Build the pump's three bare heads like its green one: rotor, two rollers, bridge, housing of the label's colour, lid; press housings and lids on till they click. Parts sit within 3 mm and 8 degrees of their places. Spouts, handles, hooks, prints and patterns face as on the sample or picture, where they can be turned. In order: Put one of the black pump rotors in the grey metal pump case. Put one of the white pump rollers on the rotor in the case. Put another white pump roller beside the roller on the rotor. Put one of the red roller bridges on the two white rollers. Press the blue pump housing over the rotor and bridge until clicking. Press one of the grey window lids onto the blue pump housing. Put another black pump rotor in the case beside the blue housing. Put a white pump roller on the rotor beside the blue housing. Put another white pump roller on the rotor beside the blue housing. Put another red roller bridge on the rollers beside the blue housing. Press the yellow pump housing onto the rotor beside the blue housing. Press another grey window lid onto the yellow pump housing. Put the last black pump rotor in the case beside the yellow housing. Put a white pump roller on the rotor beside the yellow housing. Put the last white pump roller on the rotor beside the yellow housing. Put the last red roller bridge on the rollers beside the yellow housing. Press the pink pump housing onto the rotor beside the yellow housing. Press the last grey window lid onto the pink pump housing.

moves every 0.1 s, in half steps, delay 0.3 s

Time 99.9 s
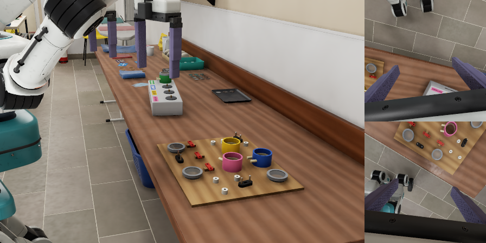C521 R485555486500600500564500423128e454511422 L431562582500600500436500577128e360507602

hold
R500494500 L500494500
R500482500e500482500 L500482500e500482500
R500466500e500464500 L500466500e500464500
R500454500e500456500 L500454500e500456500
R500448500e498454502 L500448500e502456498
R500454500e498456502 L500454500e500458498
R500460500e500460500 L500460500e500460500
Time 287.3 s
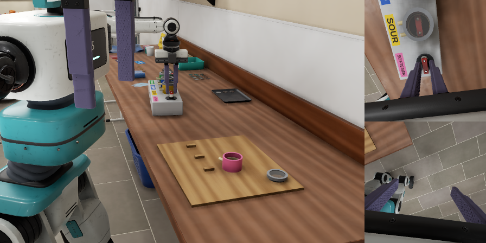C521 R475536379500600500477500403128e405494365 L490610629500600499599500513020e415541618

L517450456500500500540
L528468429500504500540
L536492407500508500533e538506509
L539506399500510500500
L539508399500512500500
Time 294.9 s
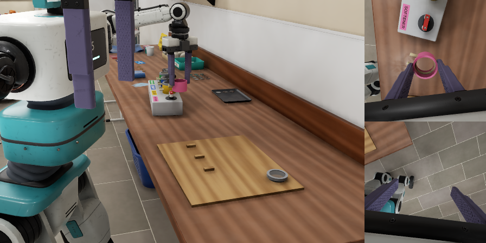C521 R475536379500600500477500403128e405494365 L496593611501600499584500554056e423542620

L481518552
L493524520
L498516504
hold
hold
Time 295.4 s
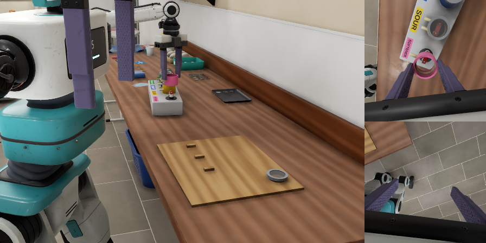C521 R475537379500600500477500403128e405494364 L489596629500600499580500560056e416540618

hold
L502512498
L502528498
L502544500
L500552500
L500542500
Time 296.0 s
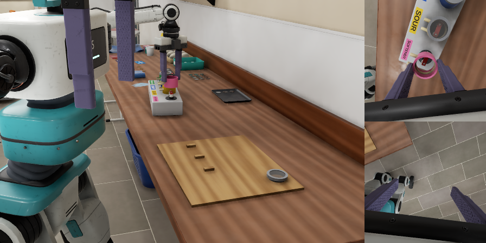C521 R475537379500600500477500403128e405493364 L490598629500600500580500560056e416540618

L500530500
L500524500
L500522500
L500524500
L500530500
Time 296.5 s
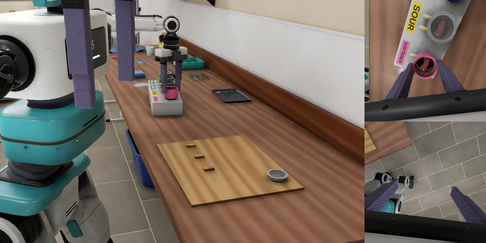C521 R475536379500600500477500403128e405493364 L490610629500600500580500560056e415540618

hold
hold
L498512500e500510500
L500500500
L500496500
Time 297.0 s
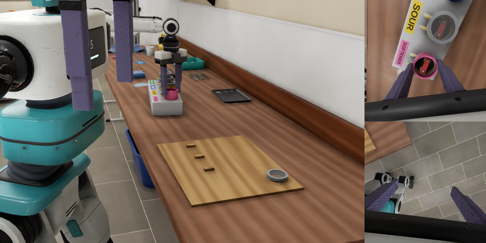C521 R474537378500600501477501403128e405493364 L490610629501600500579499561056e416540618

hold
hold
L500500500500500500500
hold
hold
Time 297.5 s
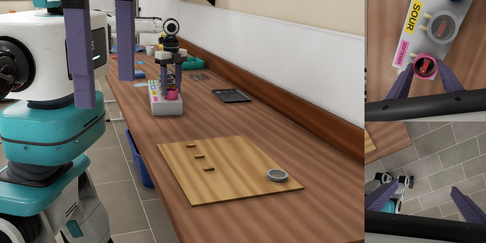C521 R475536379500600500477500403128e405494365 L490610629501600500579500561056e415541618

hold
L500500500500500500510
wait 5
L500484500500502502500
L502468496500502502504
L511454478
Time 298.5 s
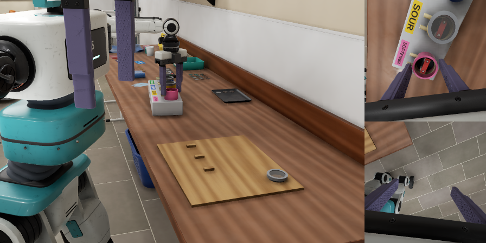C521 R475536379500600500477500403128e405494364 L490610629501600500579500561066e415541618

L523448457
L538466433500504500500
L548488413500506500500e550508511
L554500405500508500500
L554506405498510500500
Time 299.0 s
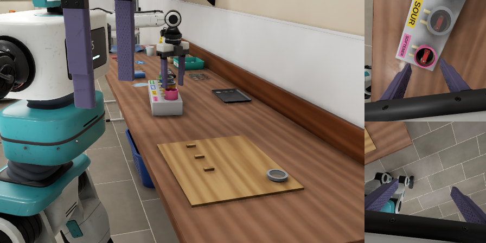C521 R475536379500600500477500403128e405494364 L493600622500600500580500560070e420539619

L554508405498512500500
L554508405498512500500
L554510405498512500500
L554510405500512498500
L554508407500512498500
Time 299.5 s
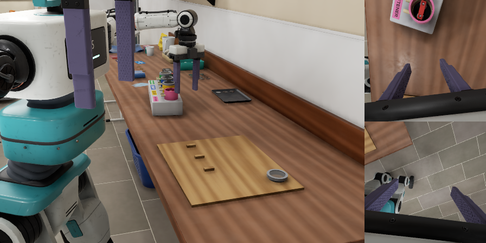C521 R475537379500600500477500403128e405493364 L508600596500600500585500553070e440540620

L554508407498512500500
L554510405498510500500
L554510405500510500500
L552510407500512498500
L552510405498512498500
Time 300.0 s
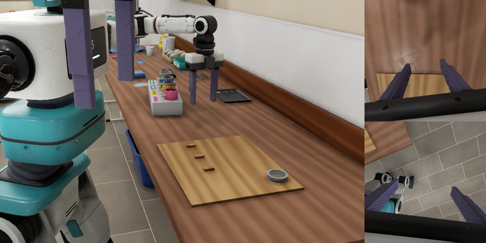C521 R475536379500600500477500403128e405493364 L523603569499600500590500543070e466542614

L554510405498512500500
L554510407500512498500e578498432
L554510407500512498500e570496428
L554508405500512498500
L554508405498512498500
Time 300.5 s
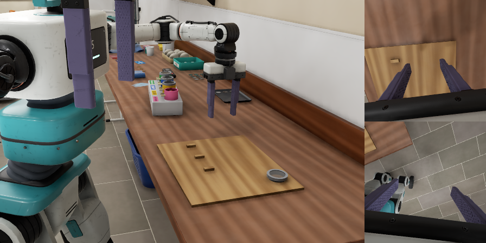C521 R475536379500600500477500403128e405494365 L537606542499600500595501532070e491544597

L554510405498512498500
L554510405500512498500
L554510405500512498500
L554510407500510498500
L554510409498508498500
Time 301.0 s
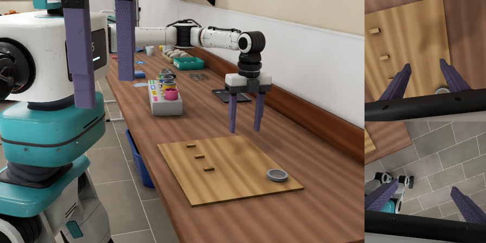C521 R475536379500600500477500403128e405494365 L553609513499600500598501520070e507545571

L550518415498506498500
L542526427
L527530455
L514528486
L506518500
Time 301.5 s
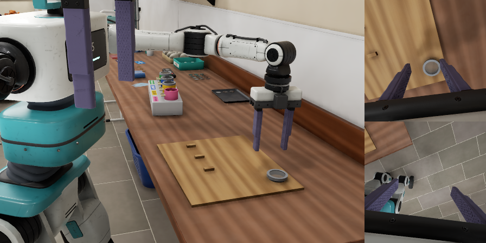C521 R475537379500600500477500403128e405494365 L565612490499600500599501513070e512546540

hold
hold
hold
L500512502
L500524500e500506496
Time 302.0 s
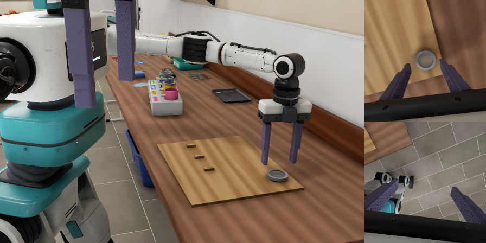C521 R475536379500600500477500403128e405494365 L568617486500600500599500513070e512548537

L502538500e500510490
L502544498
L500538500
L500524500
L500510500
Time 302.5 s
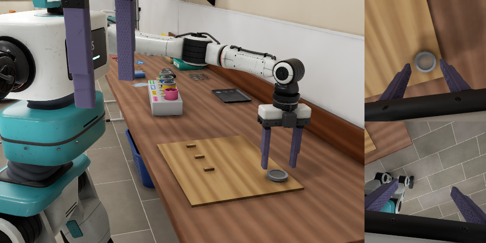C521 R475536379500600500477500403128e405494364 L568623486500600500599500514070e511551535

hold
L500500500
L500500500500500500460
L500500500500500500460
L500500500500500500460
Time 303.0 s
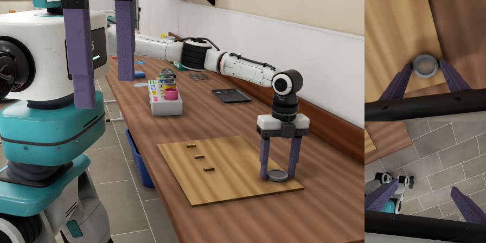C521 R475537379500600500477500403128e405494365 L568628486500600500599500513070e511553535

hold
hold
L500500500500500500460
L500500500500500500490
L500500500500500500490
L500500500500500500490
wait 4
L500488500
L500472500
L496446508
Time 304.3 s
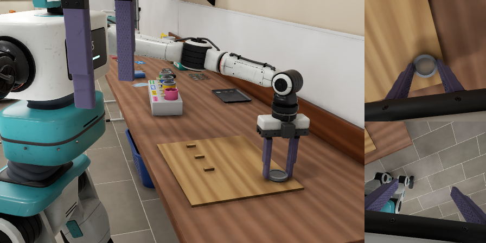C521 R475537379500600500477500403128e405494365 L568628486500600500599500514056e511553535

L489430520
L473438547
L460456573
L452474587e487484612
L448484591
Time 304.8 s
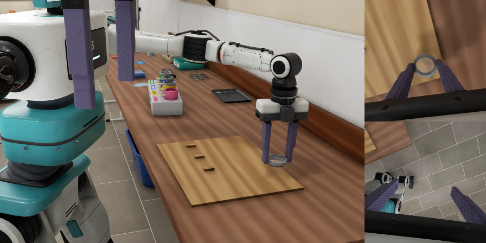C521 R475537378500600500477500403128e405494365 L565614492501600500599499513056e512547546

L446488591
L446488591
L446490593
L448490593
L448490593
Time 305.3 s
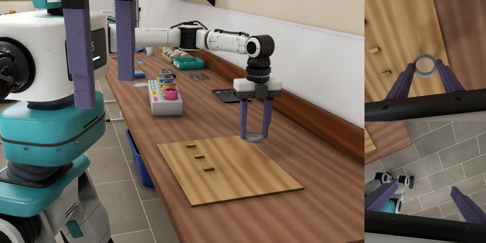C521 R475536379500600500477500403128e405494365 L552609516501600499599499514056e505545576

L448490591
L446490591
L448488591
L448488591
L448488591
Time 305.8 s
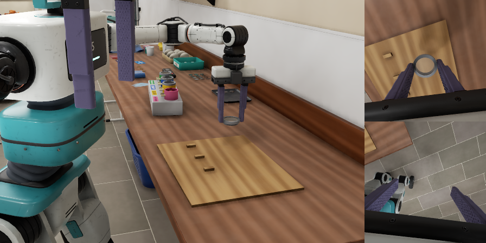C521 R475537379500600500477500403128e405494365 L536605545501600499599499513056e488544599

L448488591
L450488591
L450488591
L448488589
L448488589
